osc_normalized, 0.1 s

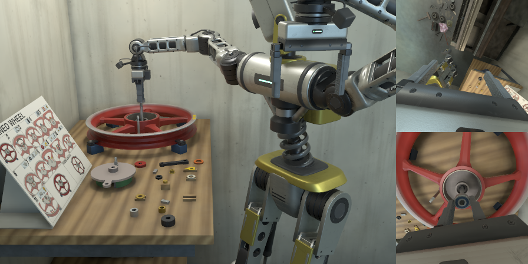R 171 -698 179, 0 0 -100, -57 -82 0, 35. L 340 350 433, 0 0 -100, 89 -46 0, 110. Base. Camera 939 884 616, -52 -79 -32, -83 56 -1

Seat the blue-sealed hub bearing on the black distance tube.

[0.000, -0.001, -0.041, 0.000, 0.000, 0.000, 1.00, 0.000, 0.000, 0.000, 0.000, 0.000, 0.000, -1.00, 0.000, 0.000, 0.000]
